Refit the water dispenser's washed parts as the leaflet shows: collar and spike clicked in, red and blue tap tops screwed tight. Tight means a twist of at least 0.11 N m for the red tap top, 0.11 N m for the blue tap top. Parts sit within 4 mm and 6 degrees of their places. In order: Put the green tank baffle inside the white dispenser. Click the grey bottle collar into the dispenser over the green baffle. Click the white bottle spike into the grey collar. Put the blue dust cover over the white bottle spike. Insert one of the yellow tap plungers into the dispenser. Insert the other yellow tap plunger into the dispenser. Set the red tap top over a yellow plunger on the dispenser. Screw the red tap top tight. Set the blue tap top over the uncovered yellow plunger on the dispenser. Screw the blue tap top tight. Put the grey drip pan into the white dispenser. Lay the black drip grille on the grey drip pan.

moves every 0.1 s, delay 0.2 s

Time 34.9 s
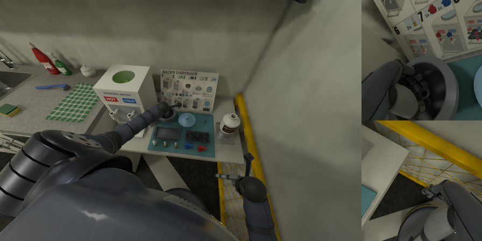C554 R557662282451581532585553496096t515488623i521606624m504606625r487607622l472604602e562631190 L474673394504600501528500404018t515469624i524436625m506436625r490460560l479461555e427616308 E528554

L504448516500498500500l500499498e503485520
L504448515500498500500r500499498e505483522
L504448515500498500500
L505449515500498500500
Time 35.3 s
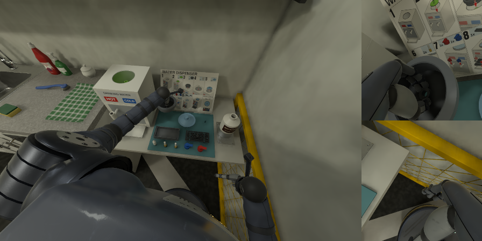C554 R557662282451581532585553496096t515488623i521606624m504606625r487607622l472604602e562631189 L476651400504600501531500405018t515469623i524436625m506436625r490459557l479460552e428610316 E528554

L505449515500498500500r499498499l500499499
L505449516499498500500
L504448516499498500500
L502448515500498500500
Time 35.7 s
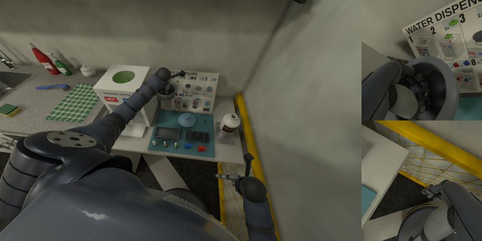C554 R557662282451581532585553496096t515488623i521606624m504606625r487607622l472604602e562631189 L478629407504600501534500406018t515469623i524436625m506436625r490458556l478459551e434603325 E528554

L494449513501498501500
L485451511501498500500
L472458506500497500500e488478510
L462466502
